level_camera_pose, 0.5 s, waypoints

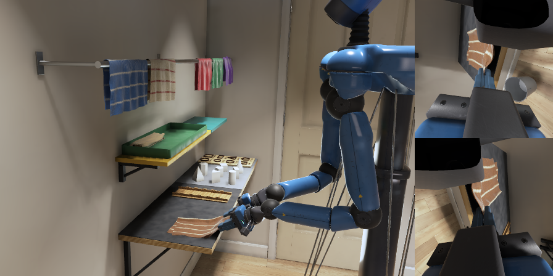R 95 659 1440, -86 51 9, -50 -86 14, 7. L 70 660 1344, -77 51 38, 50 85 -14, 3. Base. Camera 1468, 0 22 98, 100 -2 0
R524665610414551509450414514007 L517665586423551538550585486003 B500500500

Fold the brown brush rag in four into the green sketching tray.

R521651611416553509448416514000 L515651588424553538552584485000
